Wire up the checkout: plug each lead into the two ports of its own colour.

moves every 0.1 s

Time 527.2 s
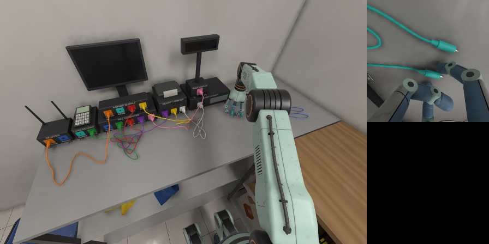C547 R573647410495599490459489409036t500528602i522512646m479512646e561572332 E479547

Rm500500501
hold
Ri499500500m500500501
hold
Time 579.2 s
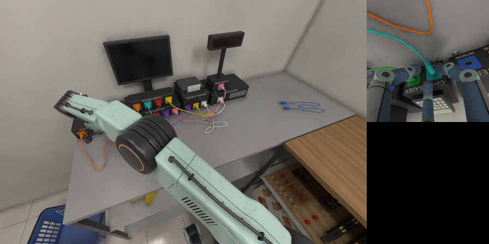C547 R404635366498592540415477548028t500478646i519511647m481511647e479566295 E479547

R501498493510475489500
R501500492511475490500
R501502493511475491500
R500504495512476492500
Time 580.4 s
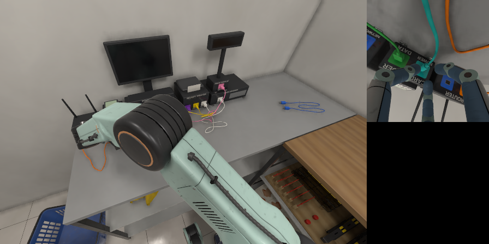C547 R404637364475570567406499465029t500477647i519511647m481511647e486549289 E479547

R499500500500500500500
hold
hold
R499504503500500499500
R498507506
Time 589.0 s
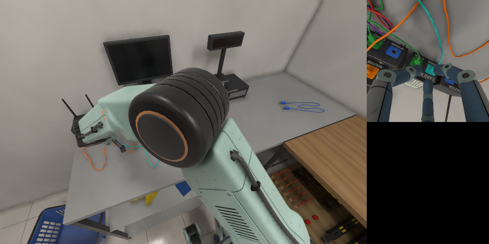C547 R421627352480577561405499470023t500480646i517510647m483510647e498534283 E479547

R557487488493505498500m499500500
R558491497493504498500
R559494504493505498500
R558496509493505498500
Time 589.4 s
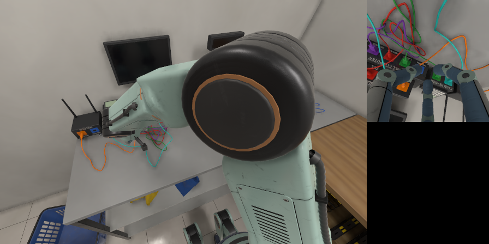C547 R443623351484582555403498475023t500480646i517510647m483510647e514523279 E479547

R558498512493505498500
R558499515493505499500
R557499516493504499500
R557499516493504499500
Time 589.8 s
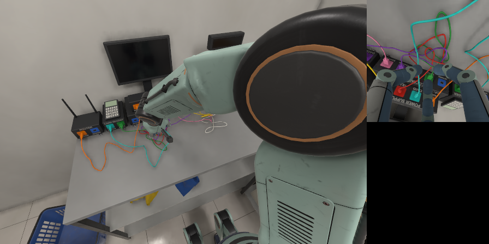C547 R471623357489588547402497482023t500480646i517510647m482510647e526518278 E479547

R557499515493505499500
R557500515493505499500
R557499516493504499500
R557499516494504499500
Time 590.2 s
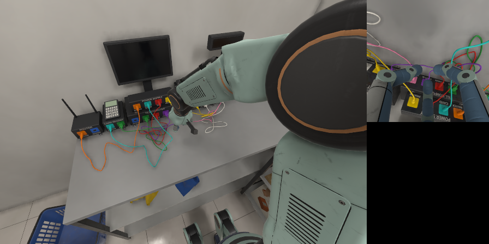C547 R496623364492592538401496489023t500480646i517510647m482510647e534516277 E479547

R557499516494504499500
R557500516493504499500
R557500515493504499500
R557500515494504500500
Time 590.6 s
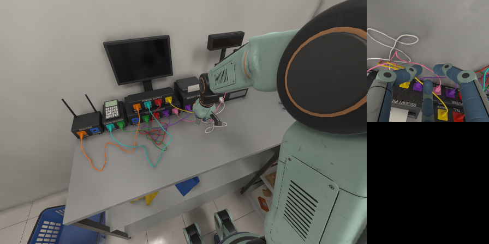C547 R521623370494596529400495495023t500480646i517510647m482510647e538516279 E479547

R557500516494505500500
R557500516494505500500
R558500516493504500500
R557499516493504500500
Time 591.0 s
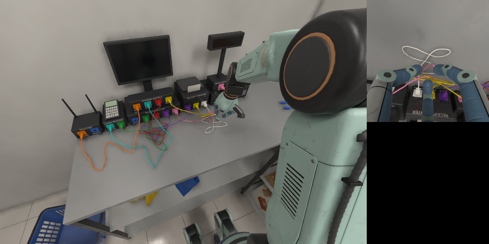C547 R547623376495598520400494502023t500480646i517510647m482510647e543519287 E479547

R556500516494504500500
R557500516494504500500
R557500515494504500500
R558501515494505500500
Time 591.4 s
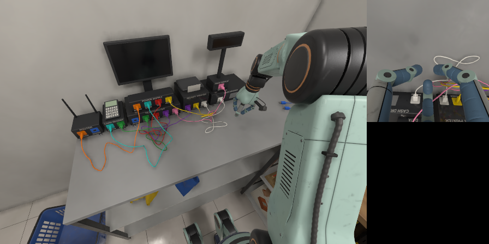C547 R571622383494599511401494509023t500480646i517510647m482510647e552526298 E479547

R557502514494504500500
R555502513494504501500
R551502511495504501500
R543503508497503500500
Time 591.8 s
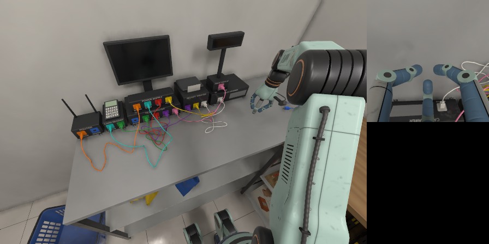C547 R594623387493600502401493515023t500480646i517510647m482510647e564536308 E479547

R531503505498501500500
R519502503
R510501502
hold
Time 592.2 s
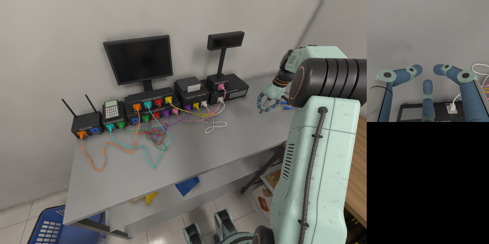C547 R602624389493600501401493516023t500480646i517510647m482510647e570541312 E479547

hold
hold
R500500500t500520495i505502500m496502500
Rt500534481
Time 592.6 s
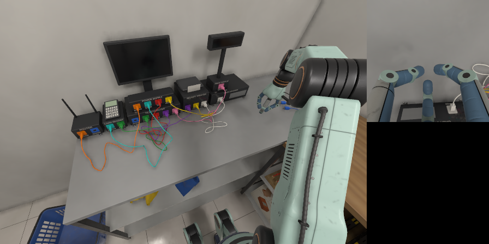C547 R602624389493600501401493516019t500491644i519511647m481511647e570541312 E479547

Rt500537470i504502500
Rt500531465
hold
Rt500508486
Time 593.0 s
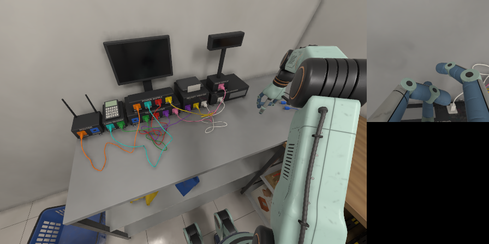C547 R602624389493600501401493516036t500529608i521512647m479512647e570541312 E479547

Rt500501493
hold
Rt500500497
Rt500500498
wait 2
B500498500
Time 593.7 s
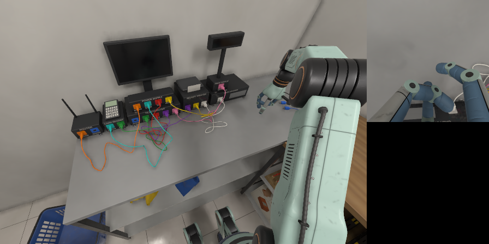C547 R602624389493600501401493516036t500528601i521512647m479512647e570541312 E479547

Rt500500501 B500494500
B500488500
B500481500
B500475500
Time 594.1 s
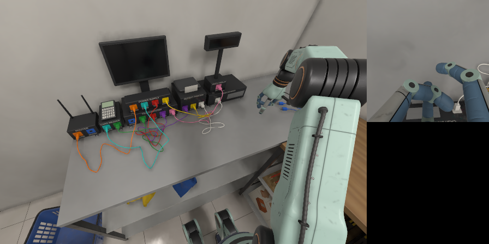C547 R602624389493600501401493516036t500529602i521512647m479512647e570541312 E479547

B500471500
B500468499
B500466499
B500466500
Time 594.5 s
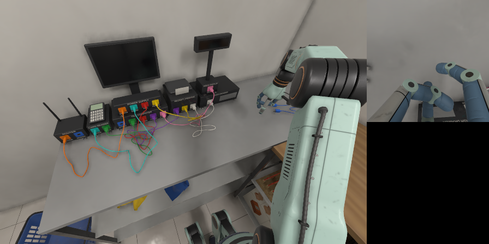C547 R602624389493600501401493516036t500529602i521512647m479512647e568541311 E479547

B500466500
B500468500
B500471500
B500476500
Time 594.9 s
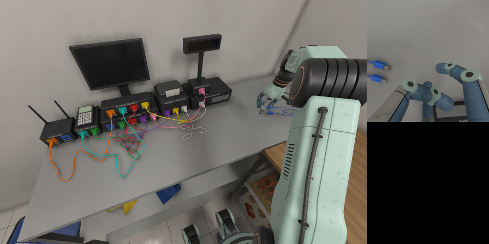C547 R602624389493600501401493516036t500529602i521512647m479512647e568541311 E479547

B500481499
B500487499
B500493500
hold
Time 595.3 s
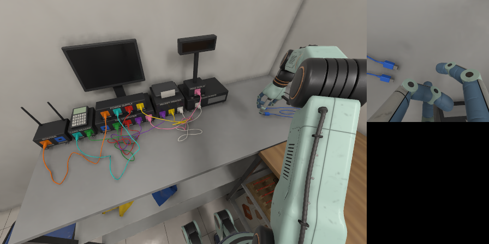C547 R602624389493600501401493516036t500528602i521512647m479512647e570541312 E479547

hold
hold
hold
hold
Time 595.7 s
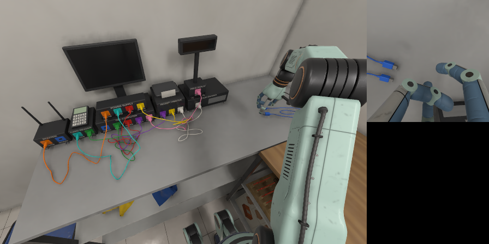C547 R602624389493600501401493516036t500528602i521512647m479512647e570541312 E479547

hold
hold
R501500500
R504502502
R509505505501499500500
